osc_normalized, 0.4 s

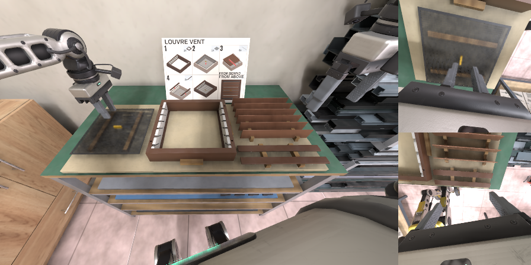R 263 -384 268, 0 0 -100, 0 -100 0, 110. L 569 178 131, -1 0 -100, -94 34 1, 32. Base. Head -17 49. Camera 115 -23 441, 63 -19 -75, -29 -96 0

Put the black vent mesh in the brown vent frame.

[0.000, 0.000, 0.000, 0.000, 0.000, 0.000, -1.00, 0.077, 0.060, -0.247, -0.009, -0.004, 0.076, 0.42, 0.000, 0.000, 0.000, 0.000, 0.000]
